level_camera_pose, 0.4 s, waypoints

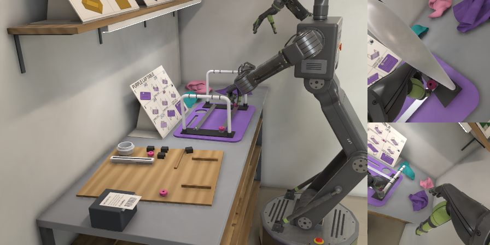R 448 333 2210, 1 100 0, -90 1 43, 96, tips 15 -12 123, 21 106 124, 4 106 125, -13 107 122, -28 104 102. L 264 697 2045, 11 99 -7, 82 -13 -56, 8, tips 4 -32 125, 24 -66 126, 7 -44 69, -10 -42 62, -22 -41 55. Base. Camera 742, -2 36 93, 100 5 0
R612583803501600500410501543096t500500500i500500500m500500500r500500500l500500500 L566674761511599493582487444008t500500500i500500500m500500500r500500500l500500500 B500500500

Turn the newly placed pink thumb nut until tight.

L566675761511599493582487444003t491499500i508505499m500500499
